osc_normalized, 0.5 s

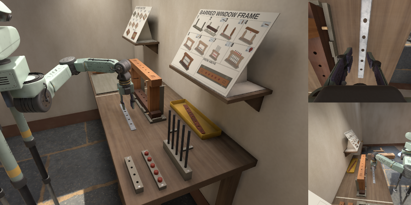R 665 87 76, 5 3 -100, -100 -2 -5, 40. Base. Camera 444 -871 622, 33 81 -48, 93 -38 0

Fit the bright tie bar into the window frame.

[-0.037, 0.064, -0.126, -0.040, 0.056, -0.019, 0.33, 0.000, 0.000, 0.000]
